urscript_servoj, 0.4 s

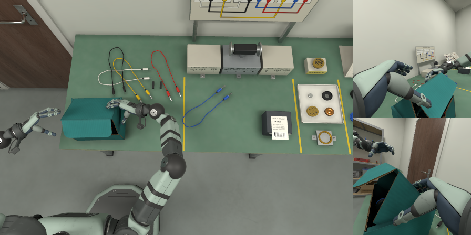R joints 117 35 24 76 -51 -41 -19, 550 -108 162, -29 71 -64, 66 63 40, 81, tips 13 -9 104, 18 89 104, 3 91 105, -11 90 102. L joints 155 50 14 120 -29 -11 -24, 480 102 273, 2 -85 -53, -82 29 -49, 81, tips 13 9 104, 18 -88 105, 3 -89 106, -10 -88 102. Torso joints 670. Base. Camera 230 -389 1260, 27 1 -96, 1 -100 0
servoj([2.0378, 0.6142, 0.4260, 1.3350, -0.8937, -0.7127, -0.3272]) # right
rq_move(0) # right
set_thumb([0.013, -0.009, 0.104]) # right
set_index([0.018, 0.089, 0.104]) # right
set_middle([0.003, 0.091, 0.105]) # right
set_ring([-0.011, 0.090, 0.102]) # right
servoj([2.7061, 0.8808, 0.2438, 2.0922, -0.5020, -0.1905, -0.4257]) # left
rq_move(0) # left
set_thumb([0.013, 0.009, 0.104]) # left
set_index([0.018, -0.088, 0.105]) # left
set_middle([0.003, -0.089, 0.106]) # left
set_ring([-0.010, -0.088, 0.102]) # left
set_torso([0.670])
set_base([0.000, 0.000, 0.0000])

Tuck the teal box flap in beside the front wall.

servoj([2.0321, 0.6098, 0.4305, 1.3240, -0.8900, -0.7235, -0.3155]) # right
set_thumb([0.013, -0.011, 0.103]) # right
set_index([0.018, 0.090, 0.104]) # right
set_middle([0.003, 0.091, 0.106]) # right
set_ring([-0.011, 0.090, 0.103]) # right
servoj([2.9774, 0.8379, 0.5023, 2.2513, 0.0228, -0.0722, 0.0683]) # left
rq_move(2) # left
set_thumb([0.013, 0.010, 0.103]) # left
set_index([0.018, -0.089, 0.105]) # left
set_middle([0.003, -0.090, 0.106]) # left
set_ring([-0.010, -0.090, 0.102]) # left
